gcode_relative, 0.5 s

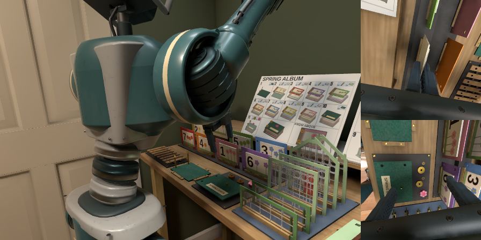R 355 -38 155, 26 0 -97, 97 0 26, 94. L 605 157 156, 4 -2 -100, -97 25 -4, 5. Base. Camera -300 -516 409, 68 71 -20, 71 -70 -7

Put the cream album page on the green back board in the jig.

T1 G91 G1 X1.8 Y4.9 Z1.9 A-0.1 B-2.0 C1.0 S94.0
T2 G91 G1 X-30.5 Y-17.2 Z53.7 A0.2 B6.7 C7.1 S0.0
